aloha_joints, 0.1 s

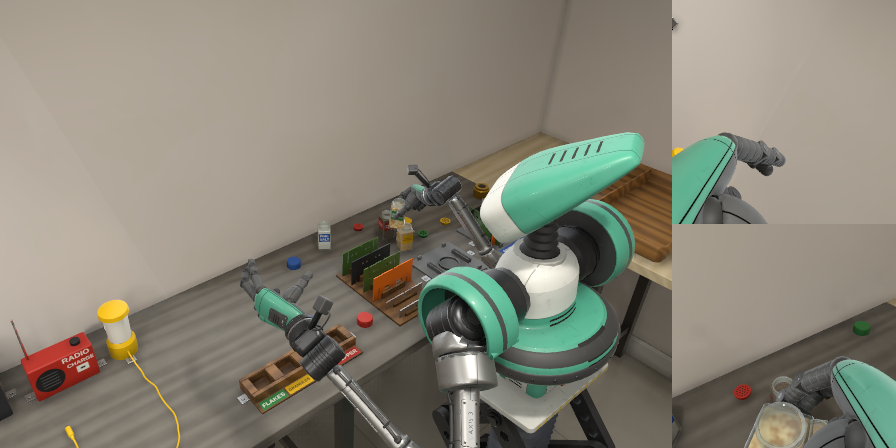R joints 31 3 -12 114 -10 -91 71, 583 -150 186, 46 41 -79, 66 -75 -1, 38, tips 16 17 124, 24 70 125, 6 70 125, -10 43 56, -22 41 51. L joints -49 29 78 140 112 -26 49, 335 423 392, 76 -65 2, -64 -75 -18, 96, tips 15 12 123, 23 -106 124, 6 -106 125, -10 -40 66, -21 -39 60. Torso joints 284. Base. Camera -469 906 1130, 65 -51 -56, -62 -79 0
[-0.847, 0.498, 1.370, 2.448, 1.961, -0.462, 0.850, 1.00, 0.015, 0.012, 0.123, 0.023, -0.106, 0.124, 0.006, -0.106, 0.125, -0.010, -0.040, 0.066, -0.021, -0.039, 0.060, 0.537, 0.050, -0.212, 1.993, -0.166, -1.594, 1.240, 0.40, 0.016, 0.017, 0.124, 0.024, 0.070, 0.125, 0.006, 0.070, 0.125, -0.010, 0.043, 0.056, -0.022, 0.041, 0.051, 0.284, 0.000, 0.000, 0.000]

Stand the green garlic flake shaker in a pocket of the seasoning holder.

[-0.846, 0.498, 1.370, 2.449, 1.961, -0.463, 0.849, 1.00, 0.015, 0.012, 0.123, 0.023, -0.106, 0.124, 0.005, -0.106, 0.125, -0.010, -0.040, 0.066, -0.021, -0.039, 0.060, 0.537, 0.050, -0.212, 1.993, -0.166, -1.595, 1.240, 0.24, 0.019, 0.047, 0.116, 0.022, 0.055, 0.121, 0.006, 0.057, 0.121, -0.010, 0.043, 0.056, -0.021, 0.041, 0.052, 0.284, -0.004, 0.048, 0.000]
